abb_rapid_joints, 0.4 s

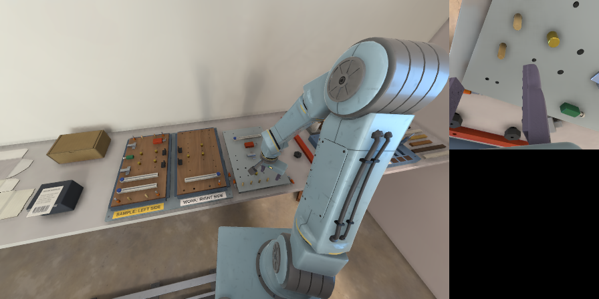R joints 10 21 16 137 -22 28 48, 398 23 77, 0 0 -100, 58 81 0, 58. Torso joints 487. Base. Head 2 49. Camera 17 187 655, 65 2 -76, 3 -100 0
MoveAbsJ [9.8,20.7,16.3,136.6,-21.9,27.8,47.7], vmax, fine, tool0;
g_MoveTo 57.7;
Set_torso [487.4];
Set_base [0.0,0.0,0.0];
Set_head [1.5,49.4];

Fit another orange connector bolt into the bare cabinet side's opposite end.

MoveAbsJ [20.2,25.6,9.7,132.1,-18.9,26.6,53.6], vmax, fine, tool0;
Set_head [1.4,49.4];
